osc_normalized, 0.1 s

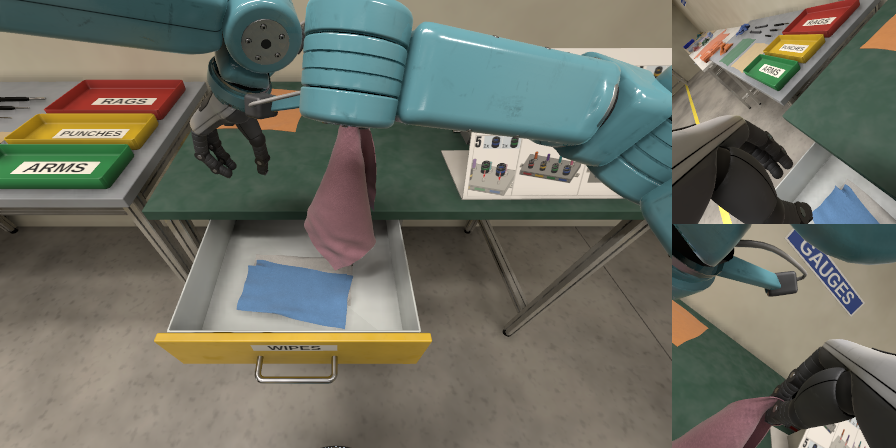R 545 -39 1108, 43 -10 -90, 87 -22 44, 0, tips 16 41 126, 22 52 126, 5 46 125. L 525 141 1037, 7 -14 -99, -23 -97 12, 40, tips 15 -19 125, 21 -75 125, 4 -74 125. Base. Head 0 49. Camera 166 0 1311, 66 0 -75, 0 -100 0

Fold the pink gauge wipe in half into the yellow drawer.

[0.000, 0.000, 0.000, 0.000, 0.000, 0.000, 1.00, 0.000, 0.000, 0.000, 0.000, 0.000, 0.000, 0.000, 0.000, 0.000, 0.000, 0.000, 0.000, 0.000, 0.000, 0.000, 0.16, 0.000, 0.000, 0.000, 0.000, 0.000, 0.000, 0.000, 0.000, 0.000, 0.000, 0.000, 0.000, 0.000, 0.000]
